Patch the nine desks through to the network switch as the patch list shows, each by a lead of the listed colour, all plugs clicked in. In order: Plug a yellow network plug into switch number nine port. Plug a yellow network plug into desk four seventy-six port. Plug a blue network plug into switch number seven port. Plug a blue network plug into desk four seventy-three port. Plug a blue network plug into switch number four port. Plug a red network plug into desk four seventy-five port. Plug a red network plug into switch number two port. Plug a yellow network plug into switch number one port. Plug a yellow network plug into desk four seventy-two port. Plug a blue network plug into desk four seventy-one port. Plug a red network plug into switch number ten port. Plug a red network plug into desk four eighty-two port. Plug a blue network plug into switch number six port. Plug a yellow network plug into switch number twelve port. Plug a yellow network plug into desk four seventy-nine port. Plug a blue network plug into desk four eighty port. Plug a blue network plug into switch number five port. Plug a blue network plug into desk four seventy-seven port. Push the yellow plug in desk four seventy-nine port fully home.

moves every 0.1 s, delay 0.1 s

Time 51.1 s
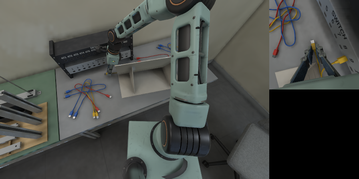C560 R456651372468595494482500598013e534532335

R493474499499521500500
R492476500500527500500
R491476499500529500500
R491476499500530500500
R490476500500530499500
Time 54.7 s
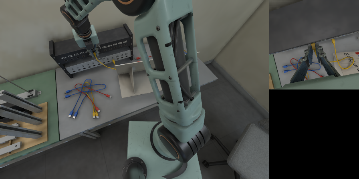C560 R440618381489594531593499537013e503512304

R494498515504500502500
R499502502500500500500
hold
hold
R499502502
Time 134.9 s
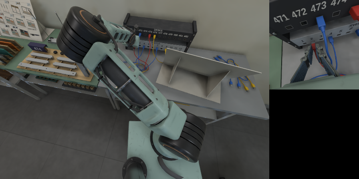C560 R500642426514576563598500479013e471542310

R501500507501501499500
R502499508502500499500
R502499508502500500500
R502499510502500500500
R502499511503500499500
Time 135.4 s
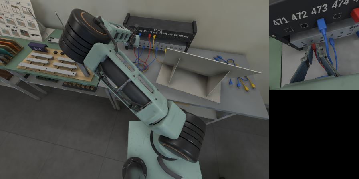C560 R501642428514576563598500479013e471544311

R502499511
R503498511503500499500
R503498513
R503498514504500499500
R503498515
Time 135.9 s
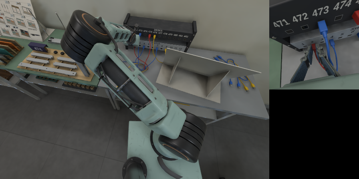C560 R501642430514576564598499479013e471545312

R500502501500500500500
hold
hold
hold
hold
hold
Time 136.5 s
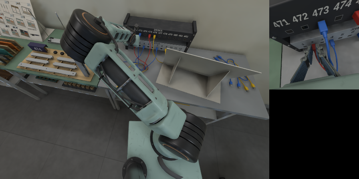C560 R501643429514575564598499479013e471544312

R500501500
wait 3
R500501500500500500510
R500501500500500500509
hold
R500499500
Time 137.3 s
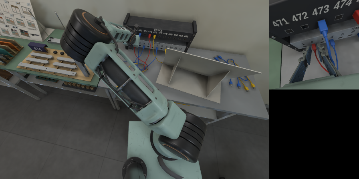C560 R501643429514575564598499479022e471544312

hold
R499495495
R498490489499500500500
R496482482
R494477477500498500500
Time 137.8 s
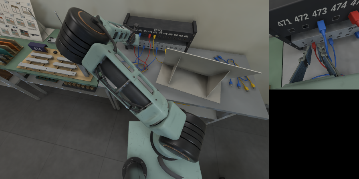C560 R500640426514576564598499479022e471542309

R492474474501495500500
R491472474502492500500
R489472474502489500500e543448481
R488473475502487500500e564445488
R490475477502488500500e575452494
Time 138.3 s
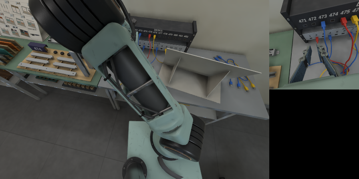C560 R495625412505574568600499494022e482522296

R491476479502489500500e565466492
R490477480502489501500
R490479481501489501500
R492481483501490501500
R493486487501493501500
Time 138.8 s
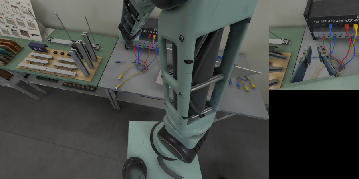C560 R489612401490571570599500515022e513504290

R497492493501496500500
R498497497
hold
hold
hold
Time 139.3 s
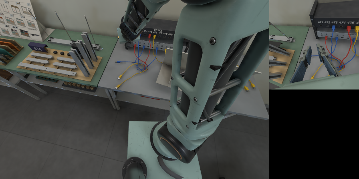C560 R488608398486570570598500520022e518501286

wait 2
R501500501500500499500
R502499503501499498500
R502498505502499497500
R503497506502499496500
R503496506502498495500
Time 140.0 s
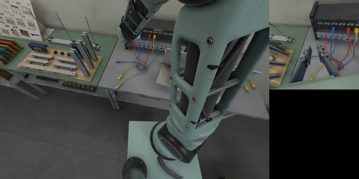C560 R489608399487569571598497521022e518501286

R504496508503497494500e501501503
R506496509503497493500e503501505
R508496510503498492500e501501504
R507495510503497490500e499501504
R509496510503497489500e498501505
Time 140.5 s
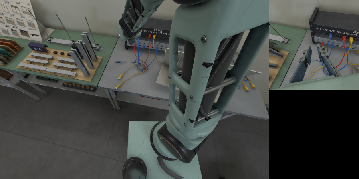C560 R491606403492567574595484525022e517502288

R510496510503497488500e498502505
R511496510502497487500e499502505
R512497509501497486500e499502505
R513498509500496486500
R514499508499496485500
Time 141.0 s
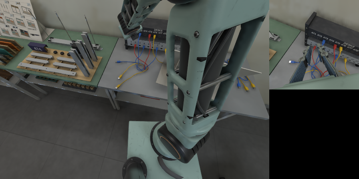C560 R497604409503565576587461530022e516503290

R516500506497496484500
R515502504496496483500
R515504502495496483500
R514505500493495483500
R514507497491494484500
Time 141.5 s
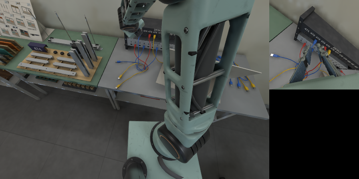C560 R505604411517566573569439539022e515504294

R513509495489493485500
R511511493487493485500
R509511491486492486500e498504509
R506513489484491487500e497504508
R504514487483489488500e499504509
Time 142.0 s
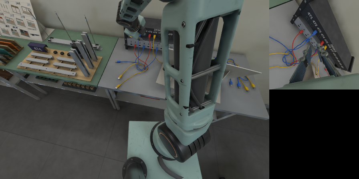C560 R512610408529575560544434561022e515506298

R502515486482488490500e501504508
R499514484482487492500e501504508
R496514483481486494500e501504508
R493514482481485496500e501504508
R490513482482484498500e502503508
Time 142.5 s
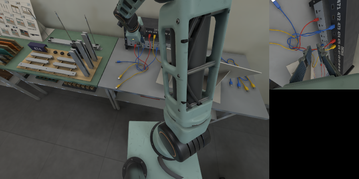C560 R512617400531586540516454587022e515508303

R487512481482483500500e502503508
R485511481482483502500e502504508
R483510482483483503500e502504508
R482508483485482505500e502504508
R481506483486482506500e502503507
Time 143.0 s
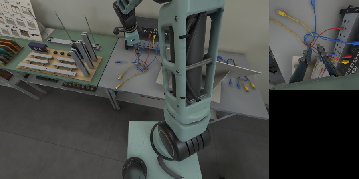C560 R505624389521596517486486598022e516510307

R480504484487482507500e503504507
R479502485488483508500e503504506
R480501487490484509500e502503506
R480500488491485509500e502502506
R481499489492485509500e502503506
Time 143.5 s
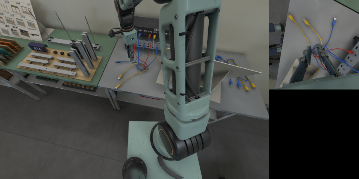C560 R494625381505600499455503589022e517512310

R482498491494487509500e503503504
R484497492495488508500e503502503
R485497492496489508500e502502503
R487497494497491507500e501501503
R490498495497493506500e501501503
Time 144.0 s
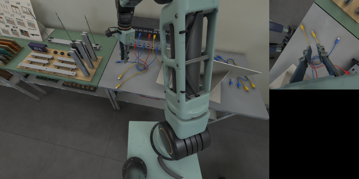C560 R484624376491599487434504575022e518513313

R491498497498494505500e501502503
R493498498499495504500e501501502
R496498498499497503500
hold
hold
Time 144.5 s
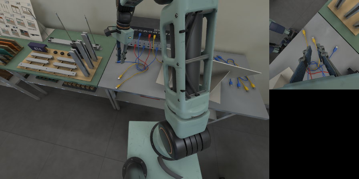C560 R480623374484597482426500568022e519514314

R498508498499498501500
R497518496499497501500
R496529495498496502500
R496535493497495503500
R496535493497494503500
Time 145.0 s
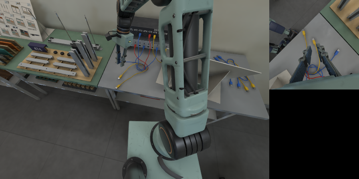C560 R478630372483596480424500564022e518517318

R496530494497495502500
R497521496498497501500
R498512498499498501500
R499505499
hold
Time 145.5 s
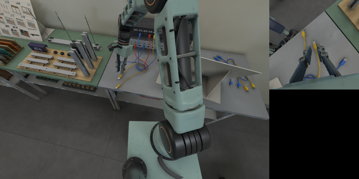C560 R477644370481595473419500558022e518524325

hold
R501509500503500499500
R501518501505499497500
R500521500504499497500
R500520500503499497500
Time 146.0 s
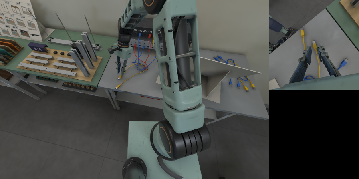C560 R477649370483596477418500558022e516524326

R500516500e491505502
R500511500
R500506500501500500500
hold
hold
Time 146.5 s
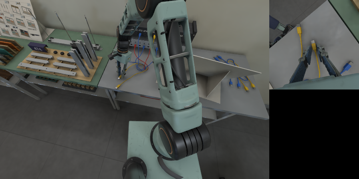C560 R477656370486597479418500557022e513527327

R500500500
R500500500500500500478
hold
hold
hold
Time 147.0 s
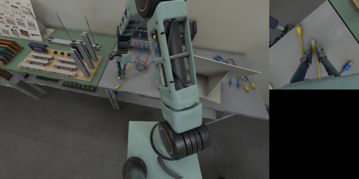C560 R477656370486597480418500557014e513527327

hold
hold
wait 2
R500490500
R501480501500502500500
R502475505500509500500
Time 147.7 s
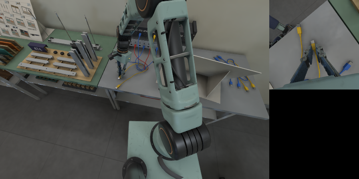C560 R477655370486597480418500557013e513526326

R504477510499517500500
R505480514499524501500
R506484516499529501500
R506486517499531501500
R506486517500531501500
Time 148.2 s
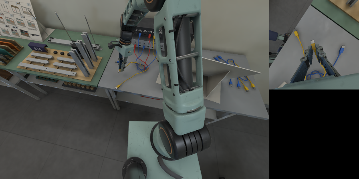C560 R479643375479597485443500582013e517520322

R506485516500531501500
R506485516500531501500e498492488
R505486516500531501500e496492488
R505486517500531501500e496493488
R505486517500531501500
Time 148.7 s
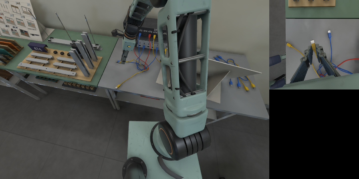C560 R482635384472596500499500600013e517516316

R505486516500531501500
R505486516501531501500
R505485516501531501500
R504486516501531501500
R503486516501531500500
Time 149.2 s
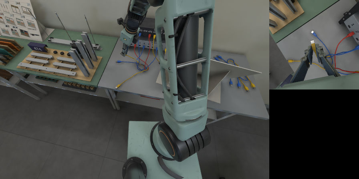C560 R485627393475595516555500584013e514512310

R503486516500531500500
R503486516501531501500
R504486517501531501500
R504486517501531500500e475506495
R503486517501531500500e472509496
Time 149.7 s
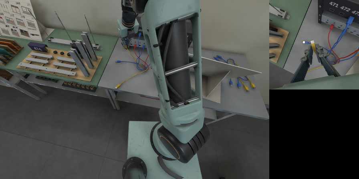C560 R487619402488595529592500539013e506512305

R502487517501531500500
R503495519501528500500
R503506520501524500500
R504521518501516500500
R503532516501508500500
